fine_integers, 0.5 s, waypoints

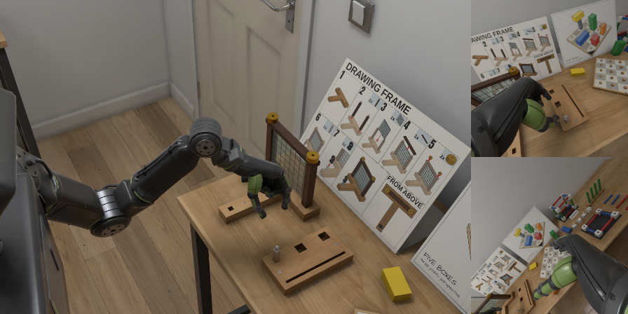R 469 -268 349, 46 81 -37, 78 -57 -27, 96, tips 15 -12 123, 21 106 124, 4 106 125, -13 107 122, -28 104 102. L 534 202 162, 7 -44 -89, -99 -12 -1, 23, tips 15 -21 124, 15 -74 125, 6 -43 74, -10 -40 66, -21 -39 59. Base. Camera 199 -535 1052, 24 70 -68, 94 -33 -1
46924,-26770,34907,-19873,-7967,-11428,9600,1494,-1204,12306,2112,10565,12424,395,10633,12532,-1255,10668,12163,-2815,10436,10223,53428,20155,16194,20953,-18573,5085,2259,1500,-2099,12419,1529,-7395,12526,606,-4321,7392,-976,-4000,6580,-2103,-3897,5922,0,0,0

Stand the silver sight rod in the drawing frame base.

46945,-26759,34896,-19888,-7981,-11433,9600,1492,-1200,12307,2113,10562,12425,393,10631,12533,-1256,10666,12164,-2815,10434,10224,52936,18589,8110,20643,-17018,6385,1530,1462,-2259,12445,1494,-7171,12560,611,-4332,7443,-969,-4019,6647,-2125,-3929,5981,1,4,0
